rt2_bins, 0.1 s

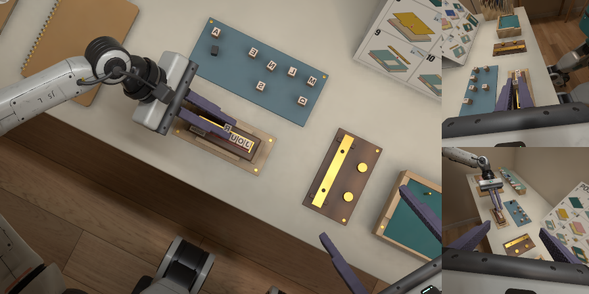R 391 -78 252, 42 69 -59, 85 -53 -1, 128. L 433 182 75, 4 -77 -64, -100 -4 0, 14. Base. Camera 306 126 1303, 8 4 -100, 46 -89 0

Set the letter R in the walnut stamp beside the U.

0 128 128 128 128 128 128 0 127 128 128 128 128 128 232 128 128 128
